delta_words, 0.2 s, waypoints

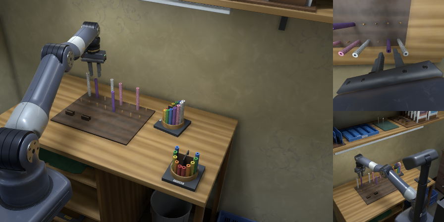R -317 684 1339, 1 100 3, -99 0 14, 28. Base. Camera 831, 3 55 83, 100 -5 0

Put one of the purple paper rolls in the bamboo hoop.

R left 1 down 4 away 2 tipaway 0 B500500500
